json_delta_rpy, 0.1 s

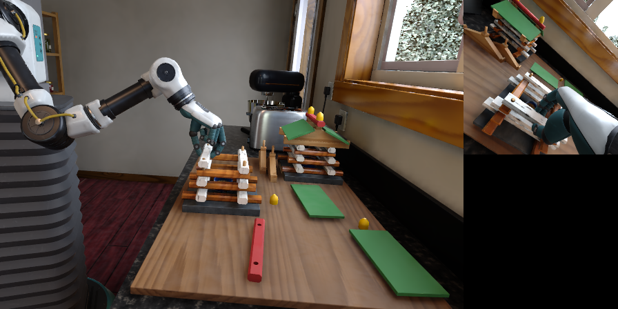R 535 -430 140, 1 -1 -100, 95 -30 2, 18, tips 15 29 124, 23 62 125, 7 62 125, -10 43 56, -21 38 54. Base. Camera 342 -1191 366, 32 91 -28, 95 -31 6

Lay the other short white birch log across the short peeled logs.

{"arm": {"position": {"x": -0.1, "y": -0.1, "z": -2.5}, "grip": 0.04}}
